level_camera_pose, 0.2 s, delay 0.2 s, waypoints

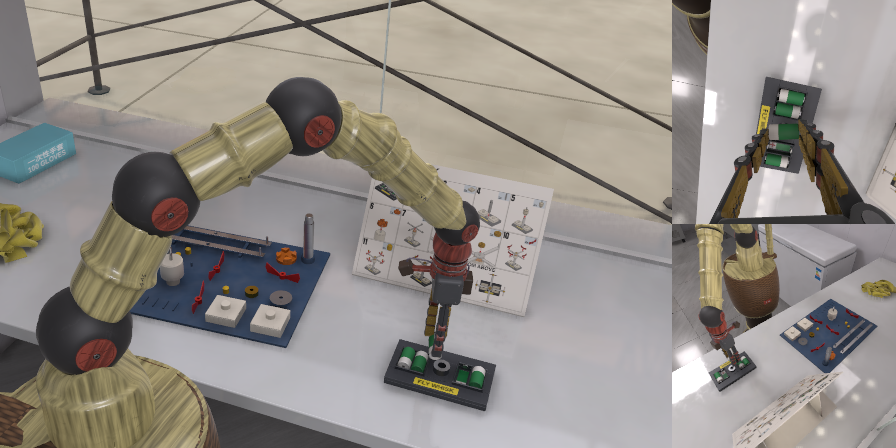R 245 989 1088, -1 100 0, 8 0 100, 48. Base. Camera 1094, 2 55 83, 100 -4 0
R561747522499600500508500600048 B500500500

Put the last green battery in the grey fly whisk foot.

R576754518500600499532500595040
